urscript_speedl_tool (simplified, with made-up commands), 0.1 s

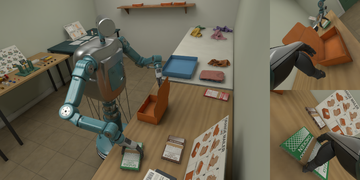R -105 902 661, -5 100 -5, 98 4 -18, 96, tips 15 -9 123, 21 109 122, 4 109 123. L 135 769 1201, 13 98 -17, 0 17 99, 74, tips 15 -2 125, 21 -91 125, 4 -91 125. Base. Camera 1686, -5 55 83, 100 9 0

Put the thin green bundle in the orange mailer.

right: speedl(in_tool([0.002, 0.000, -0.052, 0.00, 0.00, 0.00]), a=5)
right: rq_move(20)
right: set_thumb([0.011, 0.005, -0.003])
right: set_index([0.000, 0.000, 0.000])
right: set_middle([0.000, 0.010, -0.004])
left: speedl(in_tool([0.000, 0.000, 0.000, 0.00, 0.00, 0.00]), a=5)
left: rq_move(59)
left: set_thumb([0.000, 0.000, 0.000])
left: set_index([0.000, 0.000, 0.000])
left: set_middle([0.000, 0.000, 0.000])
set_base([0.000, 0.000, 0.00])
